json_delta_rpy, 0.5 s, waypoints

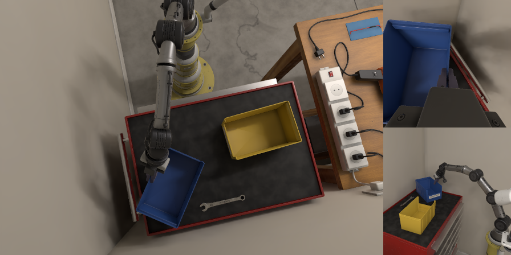R 622 -240 111, 45 -33 -83, -58 -81 1, 3. Camera 591 -92 1042, -12 3 -99, 21 98 0

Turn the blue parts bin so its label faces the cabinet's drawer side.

{"arm": {"position": {"x": 0.0, "y": 0.6, "z": 15.2}, "rotation": {"roll": 0.3, "pitch": -0.9, "yaw": 0.0}, "grip": 0.00}}
